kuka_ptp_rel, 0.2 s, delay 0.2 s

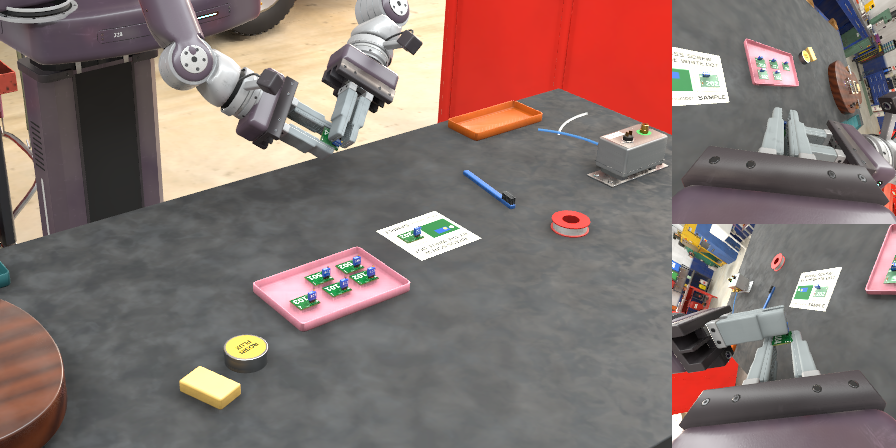R joints -5 24 60 67 106 44 74, 551 0 973, 46 71 -54, 45 -70 -55, 24. L joints -3 32 42 74 -79 -44 -100, 579 9 991, 45 -71 -55, -43 -71 56, 9. Torso joints 763. Camera 1608 -882 1585, -67 57 -48, 64 77 2

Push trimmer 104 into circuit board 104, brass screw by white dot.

R: GRIP(14.3)
L: PTP_REL {A1 -0.05, A2 -0.18, A3 0.31, A4 0.14, A5 0.33, A6 -0.03, A7 -0.40}
L: GRIP(44.0)
